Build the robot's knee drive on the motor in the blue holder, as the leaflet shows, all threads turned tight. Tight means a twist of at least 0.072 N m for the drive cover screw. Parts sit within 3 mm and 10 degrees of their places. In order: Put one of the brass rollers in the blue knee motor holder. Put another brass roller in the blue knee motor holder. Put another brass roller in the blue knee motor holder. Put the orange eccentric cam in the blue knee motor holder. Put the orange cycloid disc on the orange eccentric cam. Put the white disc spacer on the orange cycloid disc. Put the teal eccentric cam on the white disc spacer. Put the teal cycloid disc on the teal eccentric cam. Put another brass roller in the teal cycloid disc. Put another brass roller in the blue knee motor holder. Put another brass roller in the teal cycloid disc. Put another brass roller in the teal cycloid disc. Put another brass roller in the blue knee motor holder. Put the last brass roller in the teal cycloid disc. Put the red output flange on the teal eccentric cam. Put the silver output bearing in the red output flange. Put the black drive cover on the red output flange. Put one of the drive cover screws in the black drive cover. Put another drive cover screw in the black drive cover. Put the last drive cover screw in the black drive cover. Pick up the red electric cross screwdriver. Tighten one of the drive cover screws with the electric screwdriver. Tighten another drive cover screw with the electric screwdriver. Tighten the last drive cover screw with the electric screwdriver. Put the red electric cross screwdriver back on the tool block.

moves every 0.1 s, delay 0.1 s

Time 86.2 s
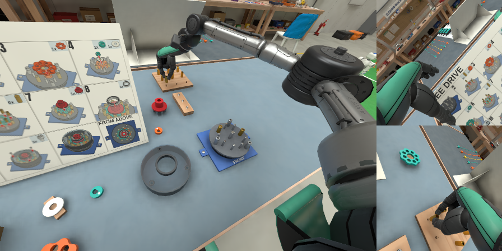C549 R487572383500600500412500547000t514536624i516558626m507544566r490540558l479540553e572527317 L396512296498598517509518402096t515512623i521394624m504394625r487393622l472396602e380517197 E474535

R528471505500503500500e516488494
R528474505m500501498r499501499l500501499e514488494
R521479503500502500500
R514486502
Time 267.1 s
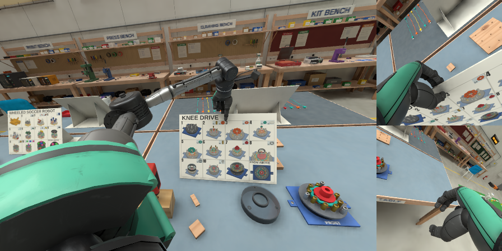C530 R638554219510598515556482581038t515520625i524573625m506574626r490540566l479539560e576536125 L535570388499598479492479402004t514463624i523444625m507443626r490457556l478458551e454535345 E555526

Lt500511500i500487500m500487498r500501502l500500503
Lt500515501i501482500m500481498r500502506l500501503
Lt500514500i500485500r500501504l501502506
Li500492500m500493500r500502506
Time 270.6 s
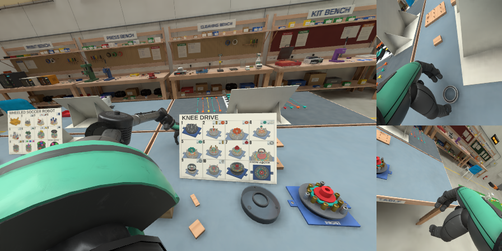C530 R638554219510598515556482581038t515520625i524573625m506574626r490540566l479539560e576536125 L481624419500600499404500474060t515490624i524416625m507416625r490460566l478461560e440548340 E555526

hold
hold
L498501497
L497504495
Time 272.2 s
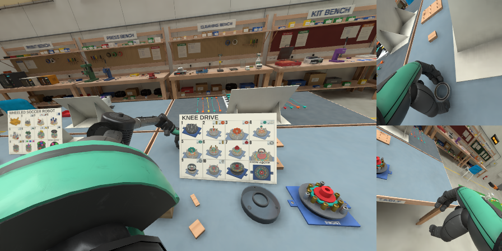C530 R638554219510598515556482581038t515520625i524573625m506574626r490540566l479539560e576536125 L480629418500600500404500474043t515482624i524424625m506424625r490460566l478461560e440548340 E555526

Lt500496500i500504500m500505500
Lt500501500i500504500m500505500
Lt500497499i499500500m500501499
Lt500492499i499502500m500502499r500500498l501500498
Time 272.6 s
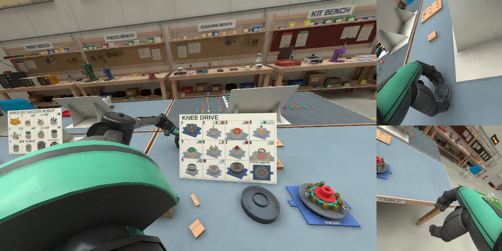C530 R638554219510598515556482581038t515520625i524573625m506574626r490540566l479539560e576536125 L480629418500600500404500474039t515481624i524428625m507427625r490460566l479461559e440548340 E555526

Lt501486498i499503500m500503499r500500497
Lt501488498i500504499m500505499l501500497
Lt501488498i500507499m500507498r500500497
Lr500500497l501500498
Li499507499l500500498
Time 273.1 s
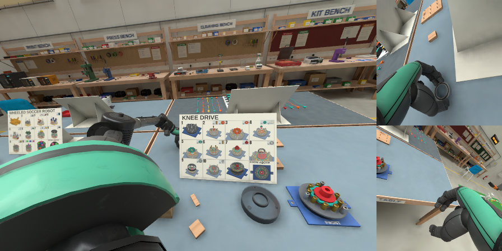C530 R638554219510598515556482581038t515520625i524573625m506574626r490540566l479539560e576536125 L480629418500600500404500474037t515480624i524428626m507427625r490460562l479461556e440548340 E555526

Lr500500497l500500498
L500499500
L500494500r500499497l500499498
L498487498
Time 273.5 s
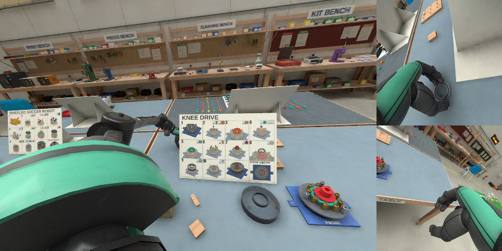C530 R638554219510598515556482581038t515520625i524573625m506574626r490540566l479539560e576536125 L480628418500600500404500474037t515480624i524428626m507427625r490460559l478460553e440548340 E555526

L491479487
L482472475500501500500r500499498l500499498
L475466465
L472462459499502499500
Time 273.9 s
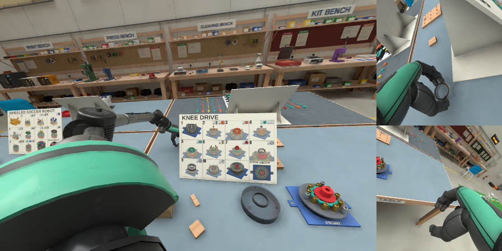C530 R638554219510598515556482581038t515520625i524573625m506574626r490540566l479539560e576536125 L472616406500600501403500475037t515480624i524428626m507427625r490459556l478459551e424538332 E555526

L471460457499503499500r500498499l500499499
L471460458
L472460458499502500500
L477463459499503500500
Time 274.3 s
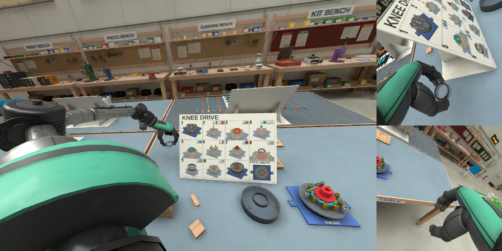C530 R638554219510598515556482581038t515520625i524573625m506574626r490540566l479539560e576536125 L460598388500600501402500478037t515480624i524428626m507427625r490457556l478458551e407526315 E555526

L498472461499506500500
L521482464498509500500
L541490467498512500500
L552495469499513500500
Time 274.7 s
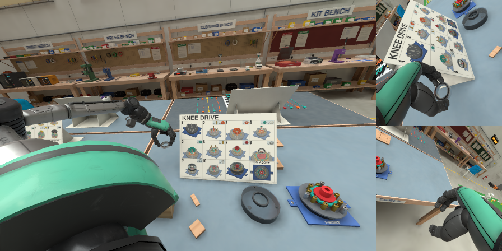C530 R638554219510598515556482581038t515520625i524573625m506574626r490540566l479539560e576536125 L468592375500600500401500490037t515480624i524428626m507427625r490457556l478458551e404520307 E555526

L556496469499513500500
L555496468500513500500
L555496468500513500500
L555496468500513499500
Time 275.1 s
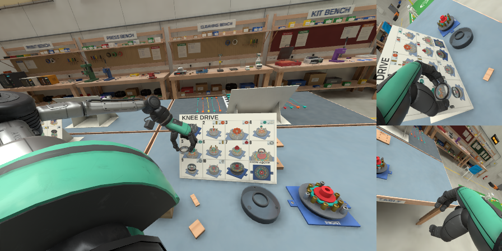C530 R638554219510598515556482581038t515520625i524573625m506574626r490540566l479539560e576536125 L493590361499600500400499509037t515480624i524428626m507427625r490457556l478458551e408521314 E555526

L556496469500513499500
L556497470499513500500
L556500472499514500500
L557504475500514499500
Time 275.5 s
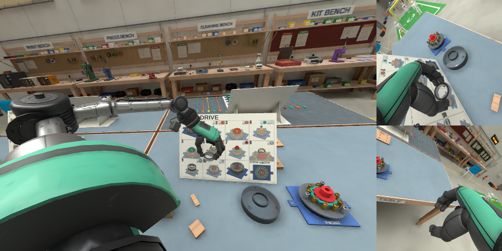C530 R638554219510598515556482581038t515520625i524573625m506574626r490540566l479539560e576536125 L517589348499600499404499529037t515480624i524428626m507427625r490457556l478458551e419529328 E555526

L559508478500514499500
L559510480500514499500
L560510481501514499500
L560510482501513500500e563532518
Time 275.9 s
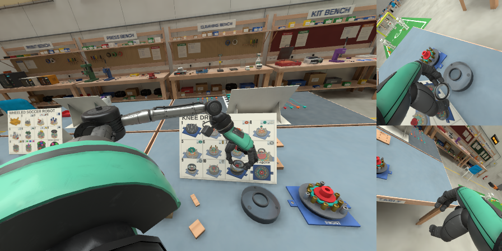C530 R638554219510598515556482581038t515520625i524573625m506574626r490540566l479539560e576536125 L543594339500600499413500549037t515480624i524428626m507427625r490457556l478458551e441546341 E555526

L561509483500511500500
L561507484500508499500
L562507485501507499500
L562507486501506499500
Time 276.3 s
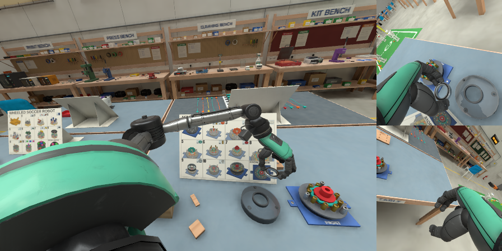C530 R638554219510598515556482581038t515520625i524573625m506574626r490540566l479539560e576536125 L570598332499600499421500561037t515480624i524428626m507427625r490457556l478458551e470556343 E555526

L562507486501506499500
L561507487501506499500e564500481
L557506488501506499500e561495477
L550505490501505499500
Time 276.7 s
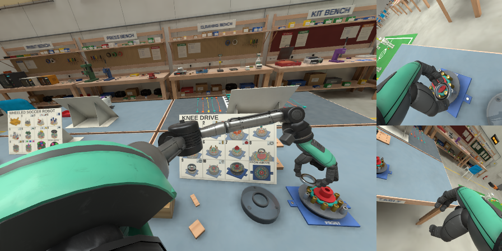C530 R638555219510598515556482581038t515520625i524573625m506574626r490540566l479539560e576536125 L596601326499600499427499568037t515480624i524428626m507427625r490457556l478458551e499557335 E555526

L534508493500503499500
L517509497
L505507501
L501502502501500499500
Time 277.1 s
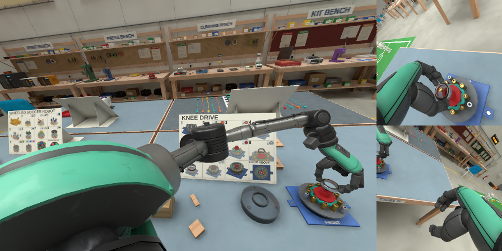C530 R638554219510598515556482581038t515520625i524573625m506574626r490540566l479539560e576536125 L606604324499600499429500570037t515480624i524428626m507427625r490457556l478458551e509557328 E555526

L500500501
hold
hold
hold
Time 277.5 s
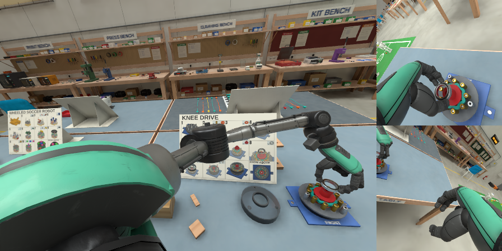C530 R638554219510598515556482581038t515520625i524573625m506574626r490540566l479539560e576536125 L606605324499600500429500570037t515480624i524428626m507427625r490457556l478458551e510557328 E555526

L499505500499500499500
L498509500498500499500
L499508500
L500504500
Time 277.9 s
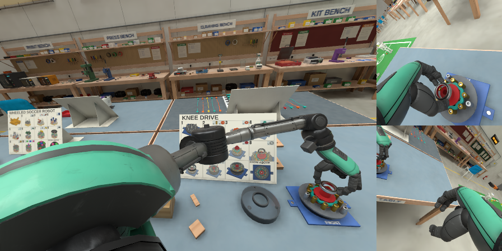C530 R638554219510598515556482581038t515520625i524573625m506574626r490540566l479539560e576536125 L605608324500600498429501570037t515480624i524428626m507427625r490457556l478458551e509558328 E555526

L500504499
L500506499
L500504500
hold
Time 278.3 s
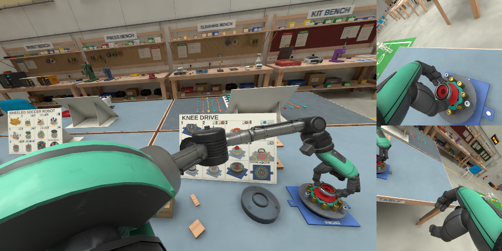C530 R638554219510598515556482581038t515520625i524573625m506574626r490540566l479539560e576536125 L606610324500600498429501570037t515480624i524428626m507427625r490457556l478458551e509559328 E555526

hold
L499500500
L499501499
L500505499
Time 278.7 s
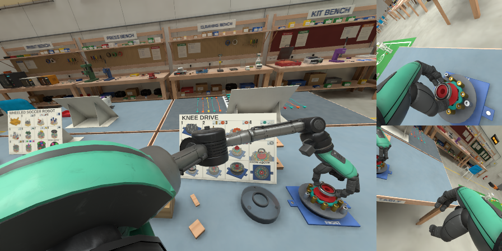C530 R638554219510598515556482581038t515520625i524573625m506574626r490540566l479539560e576536125 L605610324500600498429501570037t515480624i524428626m507427625r490457556l478458551e509559328 E555526

L500508500
L500510500
L500509500t500491499i500505499m499505499
L500505500t500497500i500502500m500502500
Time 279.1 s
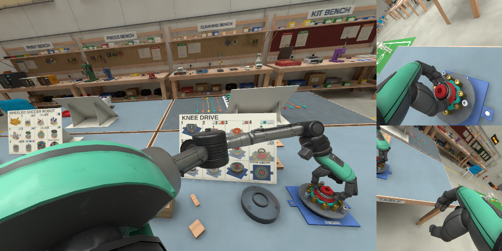C530 R638554219510598515556482581038t515520625i524573625m506574626r490540566l479539560e576536125 L605614324500600498429501570037t515480624i524428626m507427625r490457556l478458551e509561327 E555526

Lt500501500i500499500m500499500
Lt500501500i500498500m500498500
Lt500501500i500498500m500498500
Lt500502500i500497500m500497500
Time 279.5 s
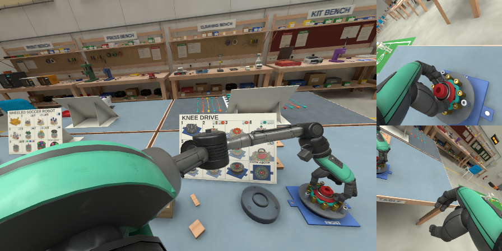C530 R638554219510598515556482581038t515520625i524573625m506574626r490540566l479539560e576536125 L605614324500600498429501570041t515482625i524426626m506425626r490457556l478458551e510561327 E555526

Lt500505500i500494500m500495500r500501501l500501501
Li500494500m500495500r500501502l501503503
Lr500502506l500501504
Lr500501504l501502504
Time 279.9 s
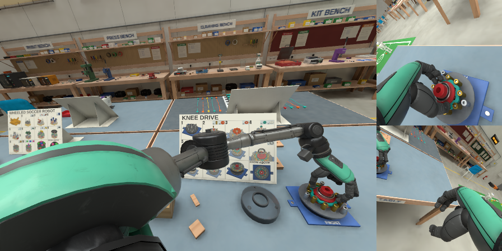C530 R638554219510598515556482581038t515520625i524573625m506574626r490540566l479539560e576536125 L605614324500600498429501570051t515486625i524420626m507420626r490458558l478460553e510561327 E555526

Ll501501505
Li499500500r500502503
Lr500502503l500500504
Lr500501503l500500502
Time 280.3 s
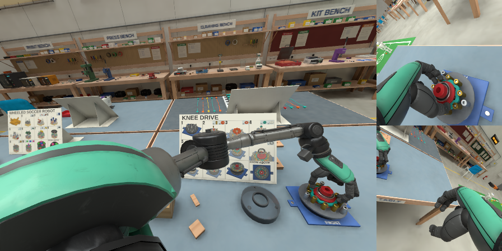C530 R638554219510598515556482581038t515520625i524573625m506574626r490540566l479539560e576536125 L605614324500600498429501570052t515487625i524420626m507420626r491461563l479461558e510561327 E555526

hold
L499498500r500500502
L499486500r500500502
L497474502501498500500t500497500i500503500m500503500r500499502
L484471512501487501500t500495500i500505500m500505500e474489522
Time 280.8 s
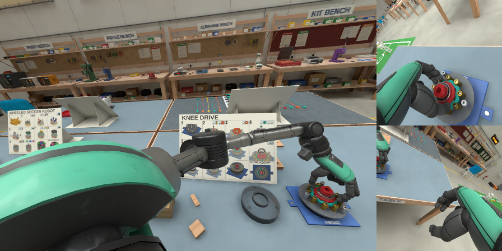C530 R638554219510598515556482581038t515520625i524573625m506574626r490540566l479539560e576536125 L605610324500600498428501570052t515487625i523420626m507420626r491461566l479461559e508559328 E555526

L469473523501476503500t500495500i500505500m500505500
L458473531501468503500t500498500i500501500m500501500
L454471533501464503500t500493499i500503499m500503499r500500498l500500499
L455468533500463503500t500499500i500501500m500501500r499500500l501500500
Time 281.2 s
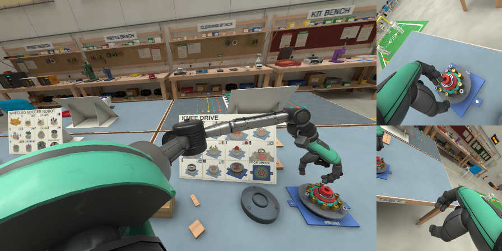C530 R638555219510598515556482581038t515520625i524573625m506574626r490540566l479539560e576536125 L592598334497600500408497538043t515482625i523424626m507424626r491460566l479461559e485554341 E555526

L458465533500463504500t500496499i500504499m500504499r500500499
L460463534500463505500t500502500i501500500m500499500r500500501l500500501
L460462535499463504500i500499500m500499500
L461462538498463504500e474479503
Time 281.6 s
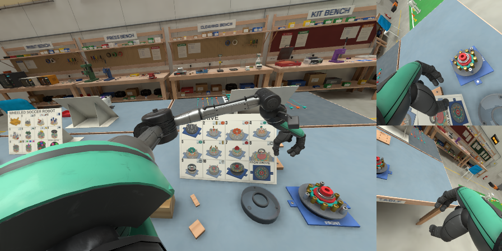C530 R638555219510598515556482581038t515520625i524573625m506574626r490540566l479539560e576536125 L571581351493600497403492477039t515480624i524426625m507426625r490460566l479461560e468547345 E555526

L461463540498464504500
L462464541498464504500
L462465542497464504500
L462466542497464504500
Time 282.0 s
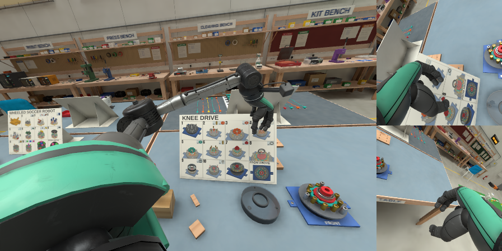C530 R638555219510598515556482581038t515520625i524573625m506574626r490540566l479539560e576536125 L556568366492599490425487435040t515481624i523425625m507425625r490460566l478461560e460540345 E555526

L462469541497465504500
L461483538497467503500
L461498533497470503500
L469505524497477502500
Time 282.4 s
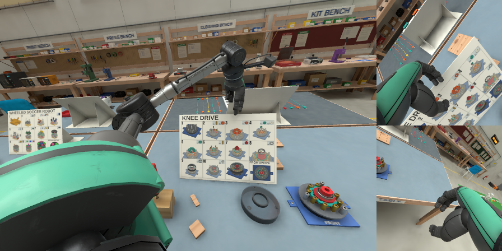C530 R638555219510598515556482581038t515520625i524573625m506574626r490540566l479539560e576536125 L539558383495598482467482407040t515481624i523425625m507425625r490460566l479461560e457537345 E555526

L479506516498484501500
L490504508499492501500
L497502502500498501500
hold
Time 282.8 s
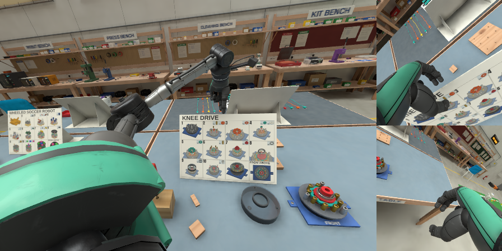C530 R638555219510598515556482581038t515520625i524573625m506574626r490540566l479539560e576536125 L532560389498598479486479403040t515481624i523425625m507425625r490460566l478461560e455537345 E555526

hold
hold
hold
L503504500
L505509501500501500500
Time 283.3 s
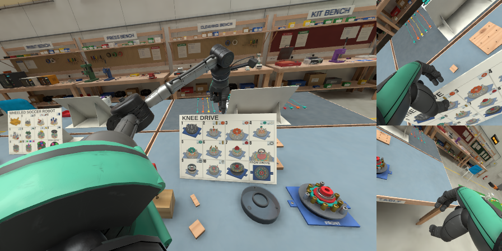C530 R638555219510598515556482581038t515520625i524573625m506574626r490540566l479539560e576536125 L532561389497598479486479403040t515481624i523425625m507425625r490460566l479461560e455538345 E555526

L503515501e498500500
L501518501
L500518500
L499515500
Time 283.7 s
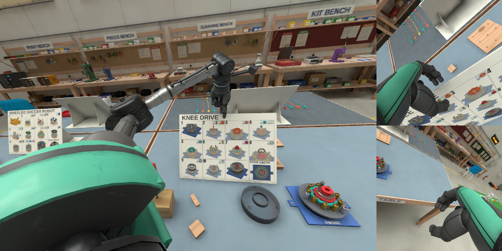C530 R638554219510598515556482581038t515520625i524573625m506574626r490540566l479539560e576536125 L533568389497598479485479403040t515481624i523425625m507425625r490460566l479461560e454538345 E555526

L499509500
hold
hold
Lt500497500i500502500m500502500
Lt500495500i500504500m500505500
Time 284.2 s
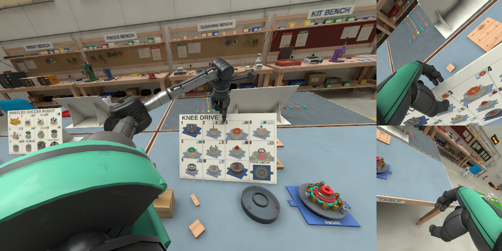C530 R638554219510598515556482581038t515520625i524573625m506574626r490540566l479539560e576536125 L533570389497598479485479403040t515480624i523426625m506426625r490460566l478461560e453539345 E555526

Li500504500
Lt500496500i500504500m500505500
Lt500497500i500504500m500505500
Lt500497500i500504500m500505500
